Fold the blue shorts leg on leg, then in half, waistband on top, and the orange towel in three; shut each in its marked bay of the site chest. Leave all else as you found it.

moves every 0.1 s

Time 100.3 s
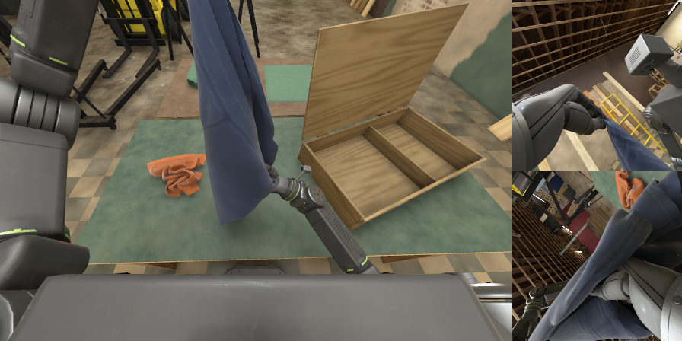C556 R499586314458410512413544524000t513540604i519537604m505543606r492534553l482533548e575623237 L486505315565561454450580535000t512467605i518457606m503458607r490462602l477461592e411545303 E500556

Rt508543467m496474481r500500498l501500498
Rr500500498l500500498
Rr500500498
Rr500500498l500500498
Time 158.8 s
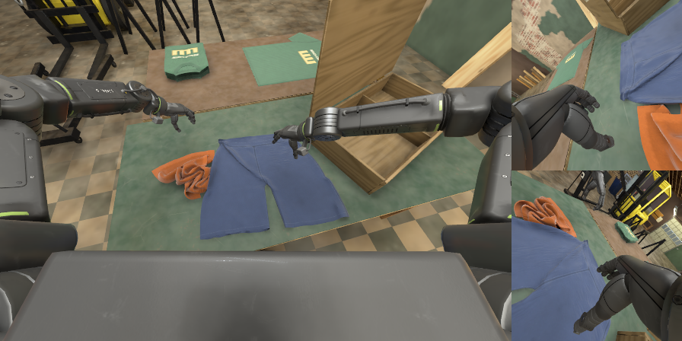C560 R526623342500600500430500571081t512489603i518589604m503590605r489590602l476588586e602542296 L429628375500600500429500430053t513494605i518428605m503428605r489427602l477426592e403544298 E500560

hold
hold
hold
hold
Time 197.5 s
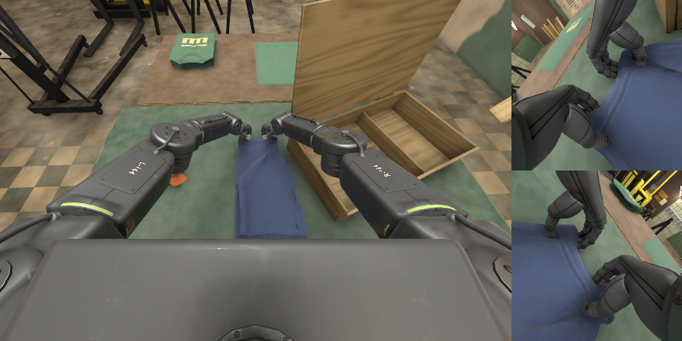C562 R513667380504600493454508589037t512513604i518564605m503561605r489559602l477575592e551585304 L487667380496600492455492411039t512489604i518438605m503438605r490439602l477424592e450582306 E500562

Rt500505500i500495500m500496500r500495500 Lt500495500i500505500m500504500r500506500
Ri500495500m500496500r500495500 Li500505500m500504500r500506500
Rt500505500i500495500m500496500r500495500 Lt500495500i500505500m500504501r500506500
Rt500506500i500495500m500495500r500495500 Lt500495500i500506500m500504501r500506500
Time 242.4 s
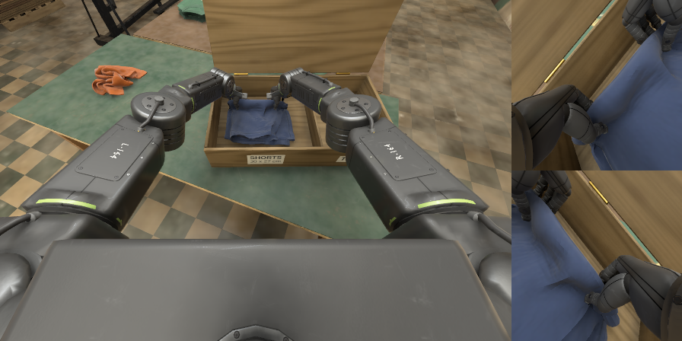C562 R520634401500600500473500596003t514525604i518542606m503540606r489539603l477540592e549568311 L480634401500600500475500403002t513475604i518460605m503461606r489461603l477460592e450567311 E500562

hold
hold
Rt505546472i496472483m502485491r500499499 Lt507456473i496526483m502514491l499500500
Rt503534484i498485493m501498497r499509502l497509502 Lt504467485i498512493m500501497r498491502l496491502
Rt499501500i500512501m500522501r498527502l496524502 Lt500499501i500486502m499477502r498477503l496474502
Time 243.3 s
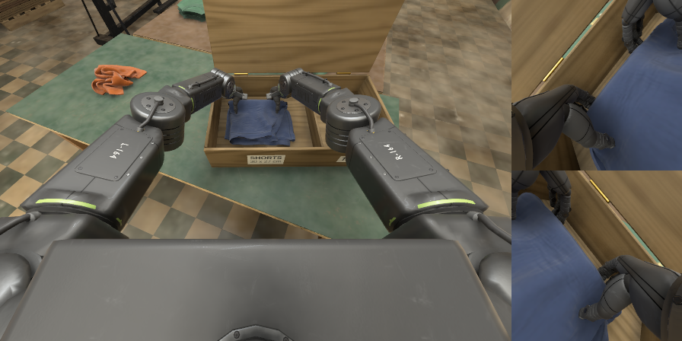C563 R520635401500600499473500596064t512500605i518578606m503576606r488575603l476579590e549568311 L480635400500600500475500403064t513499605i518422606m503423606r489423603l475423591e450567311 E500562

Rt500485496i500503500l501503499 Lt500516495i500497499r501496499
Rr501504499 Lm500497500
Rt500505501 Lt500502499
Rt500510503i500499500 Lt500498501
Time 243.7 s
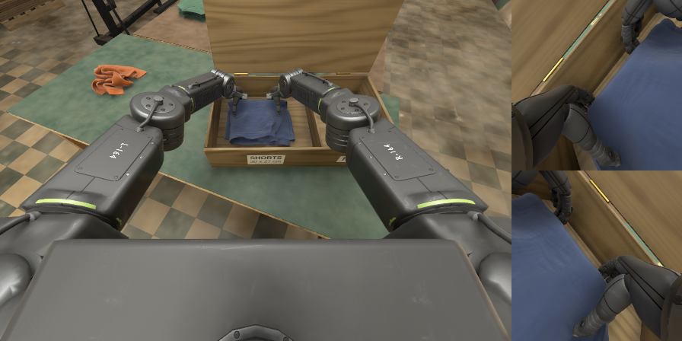C563 R520635401500600500473500596081t512487602i517581606m503581606r489581602l477581589e549568311 L480635400500600500475500403081t513514601i518419605m504419606r490419602l477420590e450567311 E500562

Rt500510503 Lt499495502
Lt499494502
Rt500504501 Lt500493501
Rt500504501 Lt500494501
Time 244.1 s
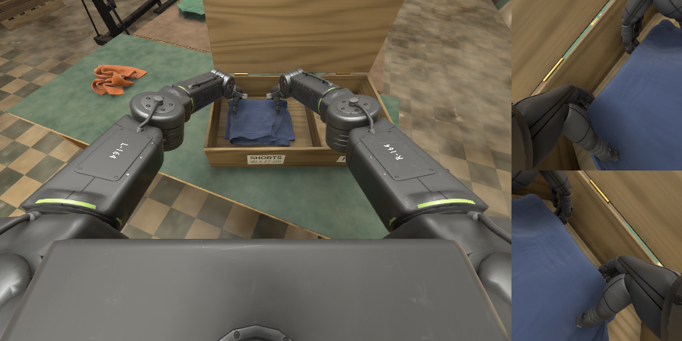C563 R520635401500600500473500596072t512497604i517581605m503581606r490581602l477581589e549568311 L480635400500600500475500403075t513506603i518419605m503419606r490419602l477419590e449567311 E500562

Lt500494501
Rt500505501i500498501r500496500l500497501 Lt500495501
Rt500511501i500495501m500498500r500495500l500496502
Rt501517501i500491501m500496500
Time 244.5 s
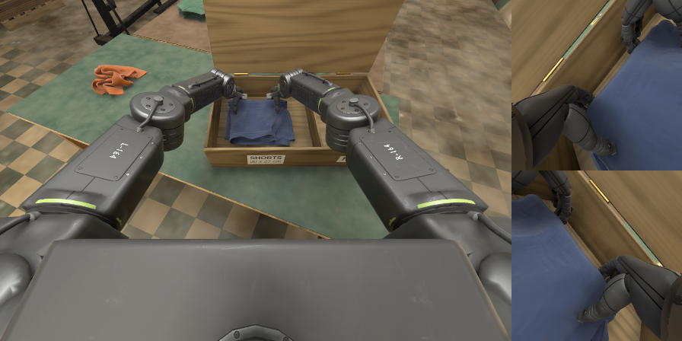C563 R520635401500600500473500596063t512503606i517578606m503580606r490577602l477579590e549568311 L480635400500600500475500403071t513502604i518419605m503419606r490419602l477419590e450567311 E500562

Rt501520500i500490501m500495500
R500499496t501513499i500494500r500499500l500499501 L499499496
R500499495t500503499i500498499m500497499r500497500l500497501 L499498495
Rt500503498i500494498m500491499r500493500l500494501 Lt500499501
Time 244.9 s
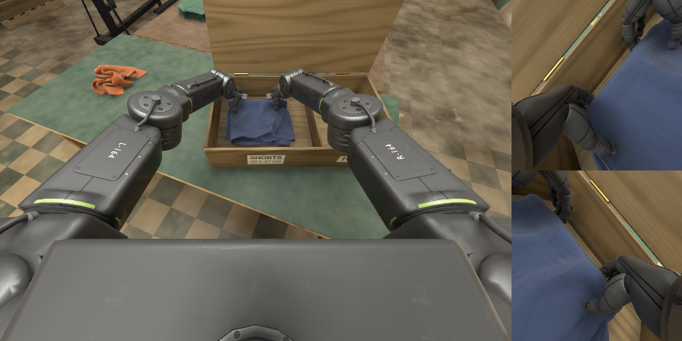C563 R520635401500600500473500596044t513516605i517570606m503575605r490575602l477574592e550568311 L479635400500600500475500403070t513501604i518419605m503419606r490419602l477419590e448566311 E500562

R500498496t500501499r500489500l500490500
Rt500500499m500493500r500490500l500491499
Ri500497500m500496500r500491500l500493499 L500499497
Rl500497499 Lt500501500
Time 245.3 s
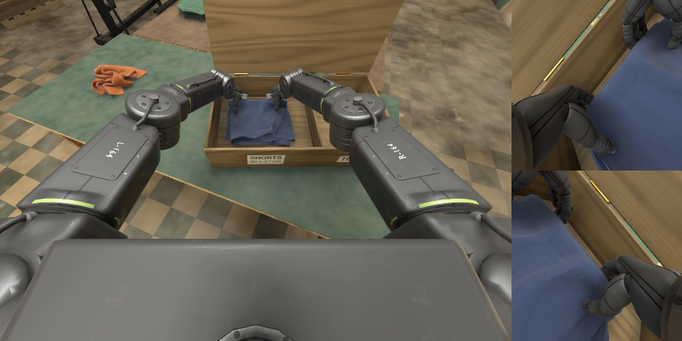C563 R520635401500600500473500596037t513516604i517565605m503567605r490562602l477564592e551567311 L479635400500600500475500403069t513500605i518419605m503419606r490419602l477419590e448566311 E500562

R500498497m500498500l500498500 L500498497
R500493499r500498500 L500492499
R500485501l500499500 L500485501t500501499
R500474502m500499500l500499500 L500475502
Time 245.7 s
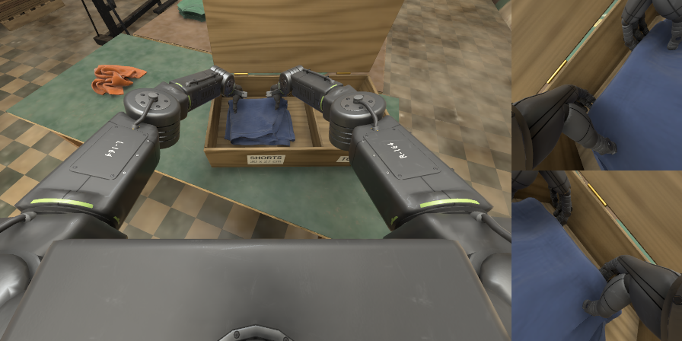C563 R520632401500600500473500596036t513516604i517564605m503565605r490560602l477562592e550567311 L480632401500600500475500403070t512501605i518419605m503419606r490419602l477419590e448565311 E500562

R500466501r500499500 L500466502t500501500
R501461499t500493500i500505500m500504500r500509500l500509500e514473504 L499461500
R502459497t500488500i500510500m500510500r500514500l500513500 L498458497
R504457493t500483500i500515500m500515500r500519500l500515498 L497457493e481468503
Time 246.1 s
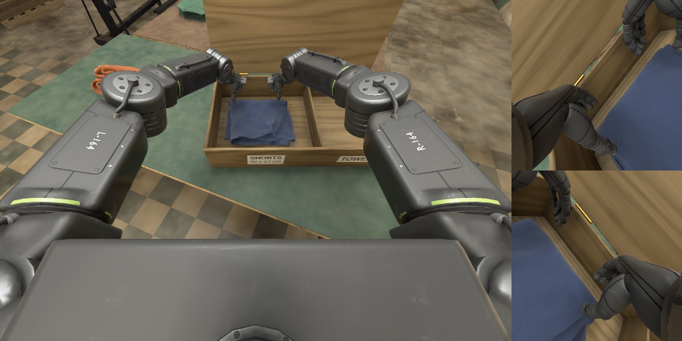C563 R520619402500600500473500596050t513508604i517571605m503571605r490570602l477572592e555558313 L479619401500600500475500403071t512502605i518419605m503419606r490419602l477419590e443558312 E500562

R505457490i500512500m500512500r500514500l500510498 L496456490
R508458487t500492500 L495458487
R509460485l500503499 L494460485
R510464484500500500500l500502499 L493465484
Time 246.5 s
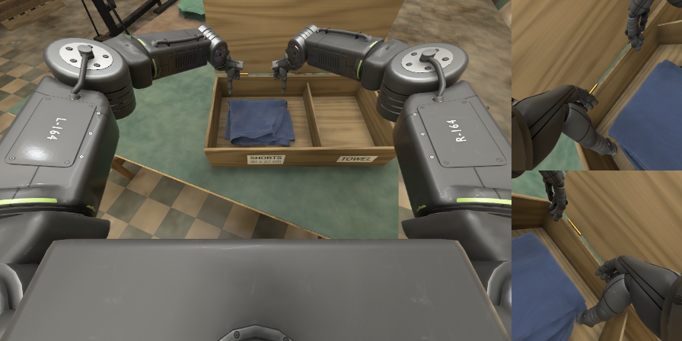C563 R523605398500600500473500596070t513498604i517580605m503580605r490581602l477580590e565547312 L477605398500600500476500403071t512502605i518419605m503419606r490419602l477419590e434545312 E500562

R510469484l500502499 L492470484
R511474482501500500500 L492474482501500500500
R512477481e525480489 L491476480
R514478478502500501500e527479488 L490478477502500499500
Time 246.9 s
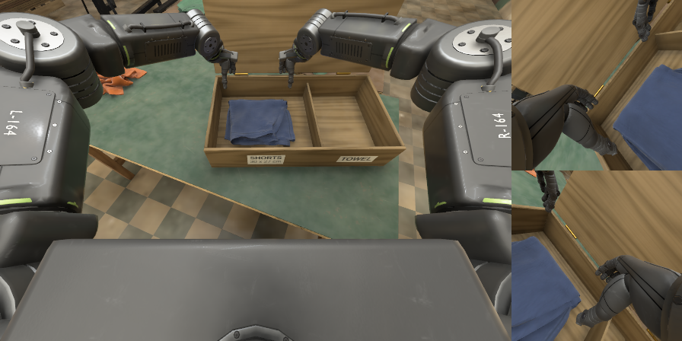C563 R527596393500600502473498596070t513498604i517580605m503580605r490581602l477580590e575539309 L475596392500600502476502403071t512502605i518419605m503419606r490419602l477419590e426537309 E500562

R516479475 L489479475
R517480473502499501500 L487480473502500499500e474481486
R519481471 L485481471e473480483
R520482469501500500500 L484482469501500500500
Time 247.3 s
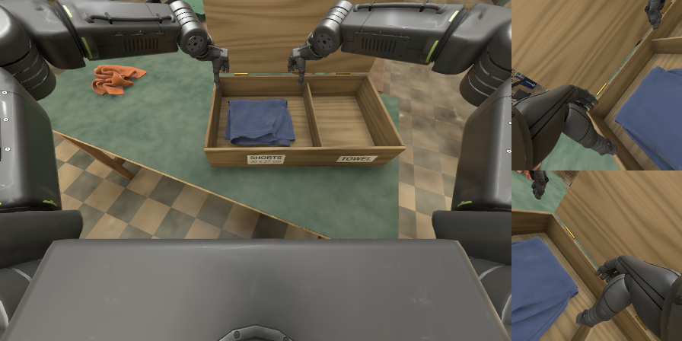C563 R533589384499600504473495596070t513498604i517580605m503581605r490581602l477580590e586532303 L470589383501600504476504403071t512502605i518419605m503419606r490419602l477419590e416530304 E500562

R522483467501500500500 L483484466501500500500
R523486464502500501500 L482486464502500499500
R525488462 L480488462
R526491460501500501500 L479490460501501499500
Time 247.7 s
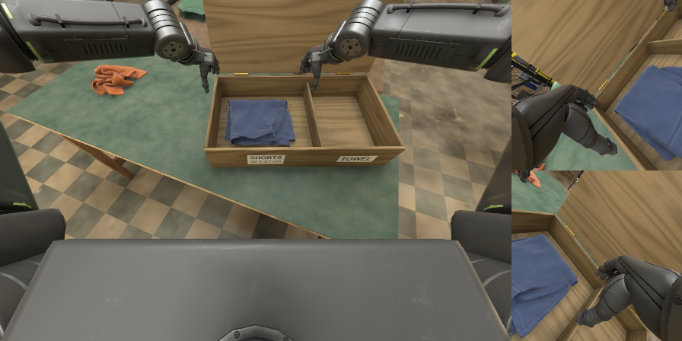C562 R541584372498600507473493596070t513498604i517580605m503581605r490581602l477580590e599529294 L464584371502600507476507403071t512502605i518419605m503419606r490419602l477419590e404526296 E500562

R527493460501500500500e533498468 L479492459501501500500
R524496464501500500500 L481495463501500500500
R519497471 L485498470
R512499482500500500500 L490500482500500500500
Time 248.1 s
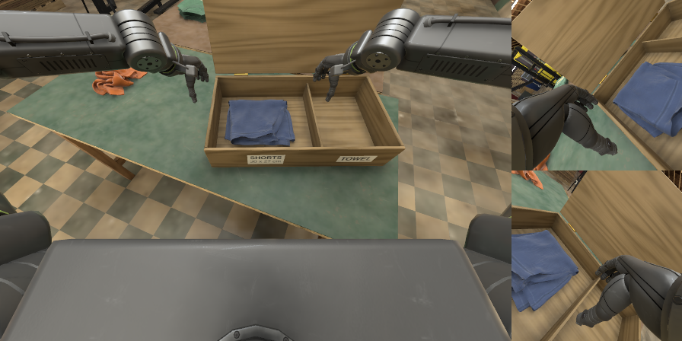C562 R549583361498600509473491596070t513498604i517580605m503581605r490581602l477580590e610529284 L458583359502600509476509403071t512502605i518419605m503419606r490419602l477419590e393526287 E500562

hold
hold
R500500499 L500500499
hold
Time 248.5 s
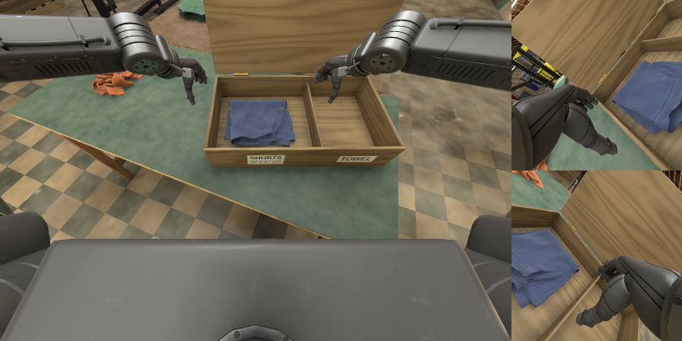C562 R550583359498600508473491596070t513498604i517580605m503581605r490581602l477580590e612529282 L457583358502600508475509403071t512502605i518419605m503419606r490419602l477419590e392526285 E500562

L500498498
R500495498e499495501 L500494498e502492501
R500487499e499487501 L500487499e502485501
R500477499e499478501 L500478499e502477501
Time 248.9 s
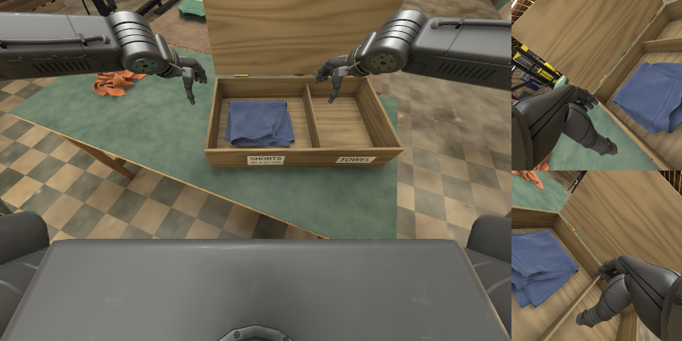C562 R550583359498600508473491596070t513498604i517580605m503581605r490581602l477580590e612530281 L457583358502600508475509403071t512502605i518419605m503419606r490419602l477419590e392526285 E500562

R500471499e499473501 L500471499e501473501
R499469499e499471501 L500468499e501471501
R499471499e499472502 L500471499e501472501
R500477499e499475502 L500477499e501476502
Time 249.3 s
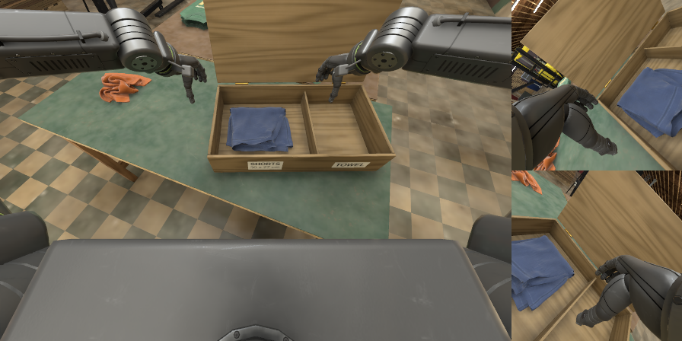C562 R550582359498600508473491596070t513498604i517580605m503581605r490581602l477580590e612530282 L457582358502600508475509403071t512502605i518419605m503419606r490419602l477419590e392526285 E500562

R500487499 Le501485502
hold
hold
hold
hold
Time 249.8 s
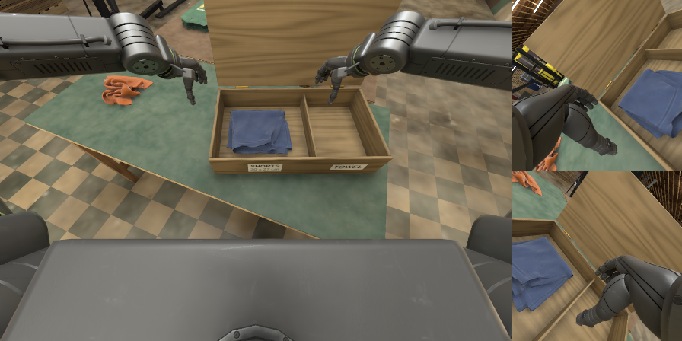C562 R550583359498600508473491596070t513498604i517580605m503581605r490581602l477580590e612529282 L457583358502600508475508403071t512502605i518419605m503419606r490419602l477419590e392525285 E500562

hold
B500502499
B501506499
L499499499 B503511497
B504516496
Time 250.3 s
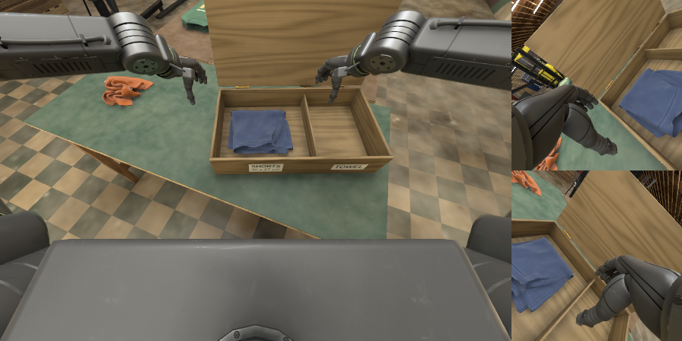C562 R549583360497600508473491596070t513498604i517580605m503581605r490581602l477580590e611529282 L457583358502600508475509403071t512502605i518419605m503419606r490419602l477419590e391525286 E500562

B505521495
B506525494
B507529493
B507534491
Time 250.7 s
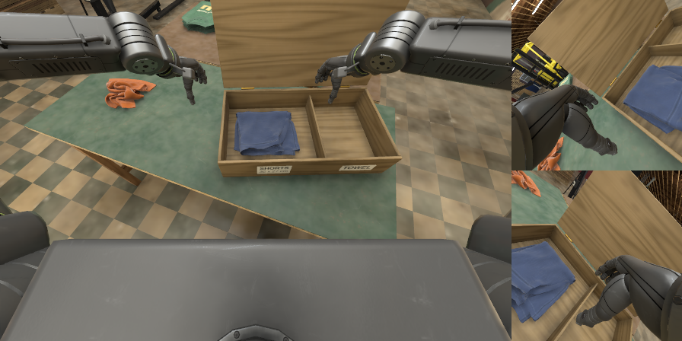C562 R550583359498600508473491596070t513498604i517580605m503581605r490581602l477580590e611529282 L457583358502600508475508403071t512502605i518419605m503419606r490419602l477419590e392525286 E500562

B508538490
B510542489
B511546489
B512550488
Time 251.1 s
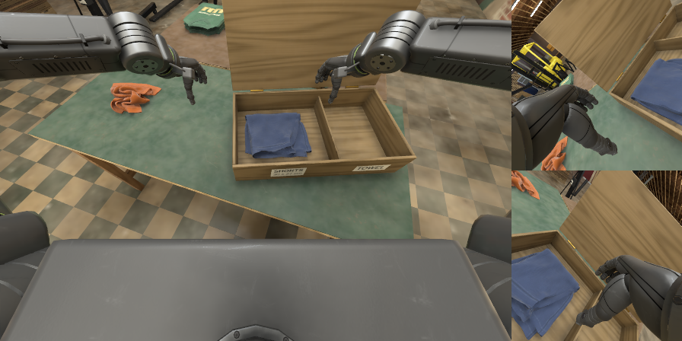C562 R550583360498600508473491596070t513498604i517580605m503581605r490581602l477580590e611529282 L457583358502600508475509403071t512502605i518419605m503419606r490419602l477419590e391525286 E500562

B512554487
B513557486
B514559485
B515562484
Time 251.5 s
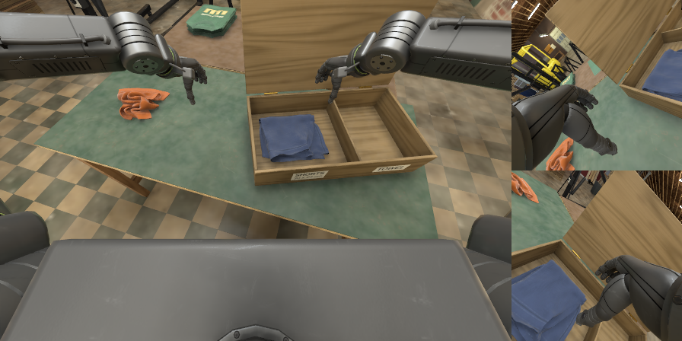C562 R550583359498600508473491596070t513498604i517580605m503581605r490581602l477580590e611529282 L457583358502600508475509403071t512502605i518419605m503419606r490419602l477419590e392525286 E500562

B515565484
B516567483
B516569483
B517571482
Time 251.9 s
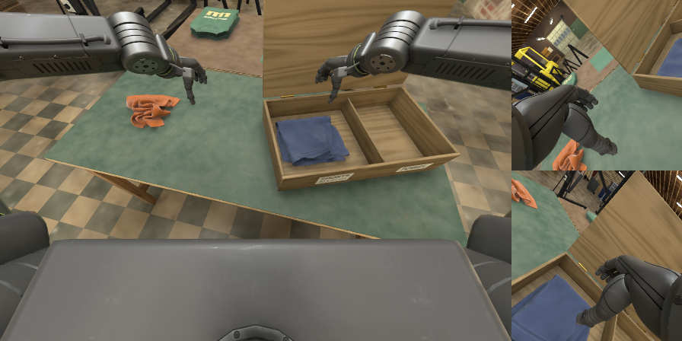C562 R550583359498600508473491596070t513498604i517580605m503581605r490581602l477580590e611529282 L457583358502600508475508403071t512502605i518419605m503419606r490419602l477419590e392525286 E500562

B517572482
B518573482
B518574482
R500499499 B518575481
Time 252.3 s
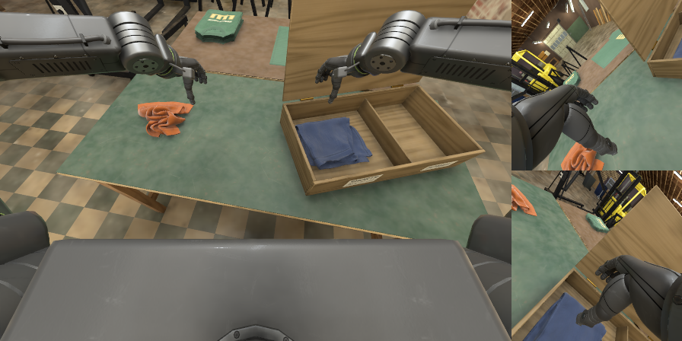C562 R550583359498600508473491596070t513498604i517580605m503581605r490581602l477580590e611529282 L457583358502600508475509403071t512502605i518419605m503419606r490419602l477419590e392525286 E500562

B518574481
B517574481
B517574481
B517573482
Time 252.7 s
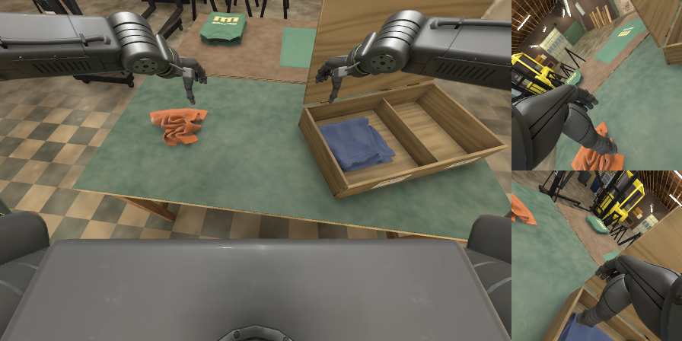C562 R550583359498600508473491596070t513498604i517580605m503581605r490581602l477580590e612529282 L457583358502600508475508403071t512502605i518419605m503419606r490419602l477419590e392525285 E500562

B518572482
B517571482
B516569482
B516567484
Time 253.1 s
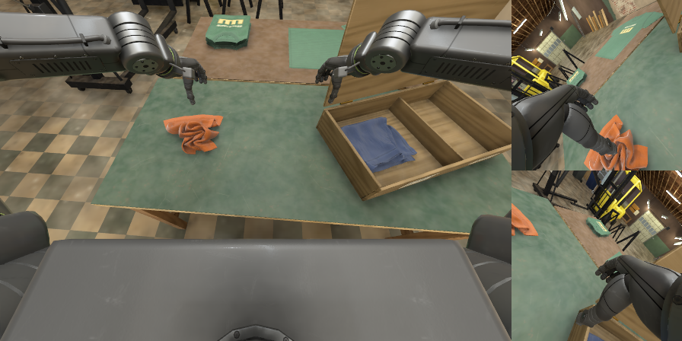C562 R550583359498600508473491596070t513498604i517580605m503581605r490581602l477580590e612529281 L457583358502600508475508403071t512502605i518419605m503419606r490419602l477419590e392525285 E500562

B516565484
B515562484
B514559485
B513556486
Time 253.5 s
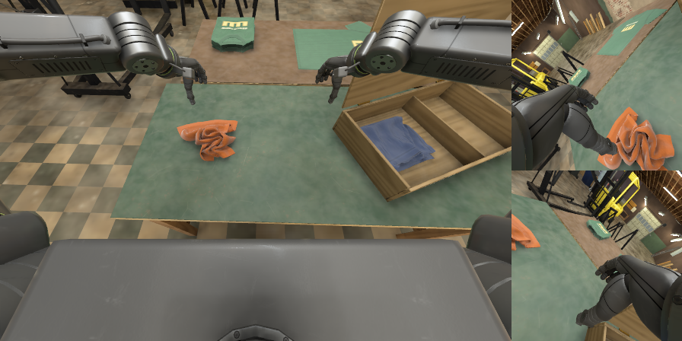C562 R550583359498600508473491596070t513498604i517580605m503581605r490581602l477580590e612529282 L457583358502600508475509403071t512502605i518419605m503419606r490419602l477419590e392525285 E500562

B512554487
B511550488
B511546489
B510542489
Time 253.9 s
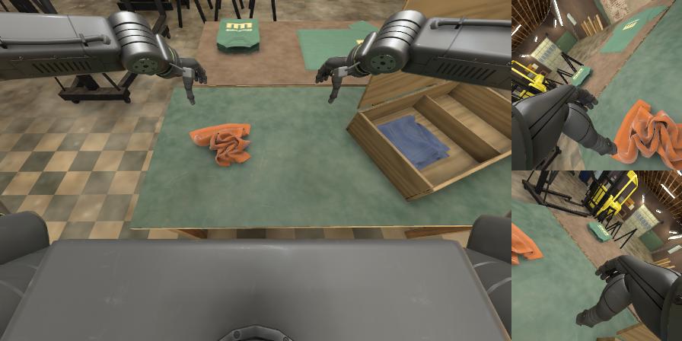C562 R550583359498600508473491596070t513498604i517580605m503581605r490581602l477580590e612529282 L457583358502600508475509403071t512502605i518419605m503419606r490419602l477419590e393525286 E500562

B509538490
B507534491
B506529493
B506525494
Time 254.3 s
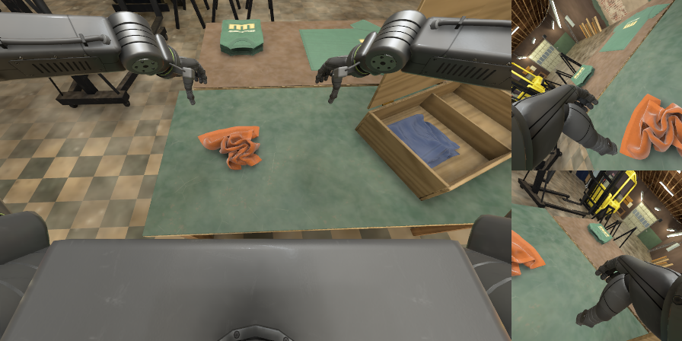C562 R550583359498600508473491596070t513498604i517580605m503581605r490581602l477580590e612529281 L457583358502600508475508403071t512502605i518419605m503419606r490419602l477419590e392525285 E500562

B505520495
B504516496
B502511497
B501506498
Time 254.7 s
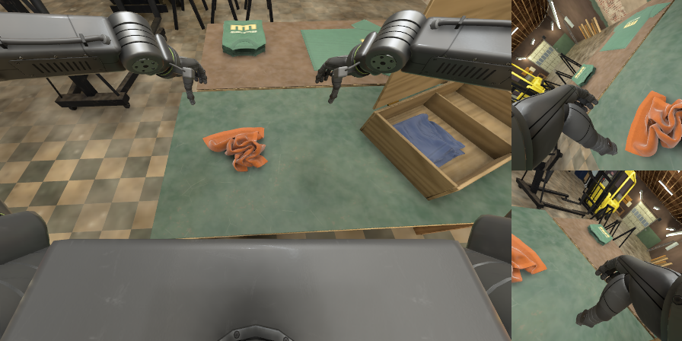C563 R550583359498600508473491596070t513498604i517580605m503581605r490581602l477580590e612529281 L457583358502600508475508403071t512502605i518419605m503419606r490419602l477419590e392525285 E500562

hold
hold
hold
hold
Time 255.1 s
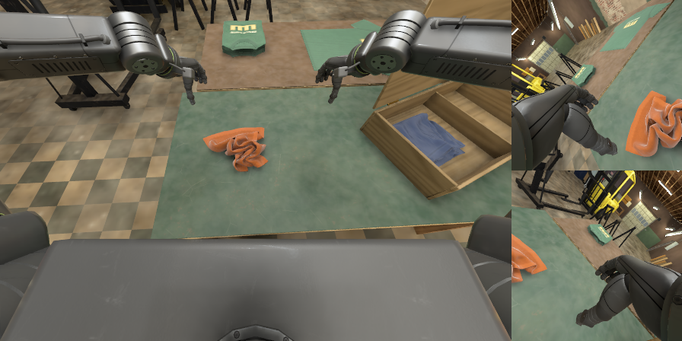C562 R550583359498600508473491596070t513498604i517580605m503581605r490581602l477580590e611529282 L457583358502600508475509403071t512502605i518419605m503419606r490419602l477419590e392525286 E500562

hold
hold
hold
hold
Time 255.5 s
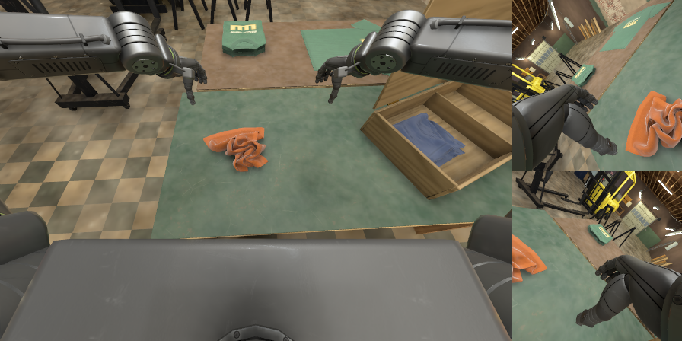C562 R550583359498600508473491596070t513498604i517580605m503581605r490581602l477580590e612529282 L457583358502600508475509403071t512502605i518419605m503419606r490419602l477419590e392525285 E500562

E501499
E511494
E527486
E536482
E529485
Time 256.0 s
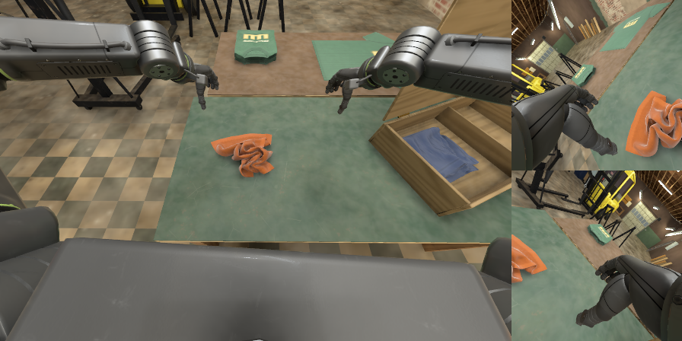C560 R560584354498600508481491598070t513498604i517580605m503581605r490581602l477580590e615530272 L467584360503600508468509406071t512502605i518419605m503419606r490419602l477419590e397526293 E505560

hold
hold
hold
hold
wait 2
